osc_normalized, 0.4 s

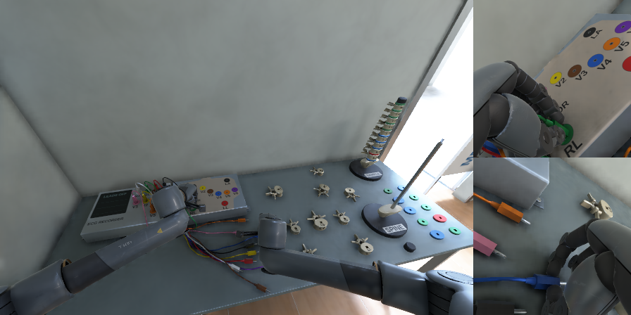R 541 -84 0, 1 0 -100, 99 -14 1, 0, tips 16 34 107, 25 57 108, 6 44 65, -13 42 57. L 607 183 82, 14 2 -99, -99 0 -14, 1, tips 17 -39 122, 24 -58 124, 6 -55 124, -14 -43 57. Base. Camera 131 2 668, 80 2 -60, 3 -100 0

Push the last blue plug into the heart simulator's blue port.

[0.002, 0.008, 0.094, 0.000, 0.000, 0.000, 0.99, 0.000, 0.000, 0.000, 0.000, 0.000, 0.000, 0.000, 0.000, 0.000, 0.000, 0.000, 0.000, 0.000, -0.003, 0.075, 0.000, 0.000, 0.000, 1.00, -0.018, 0.123, 0.071, 0.003, -0.074, 0.036, 0.000, -0.068, 0.041, 0.000, 0.000, 0.000, 0.000, 0.000, -0.001]
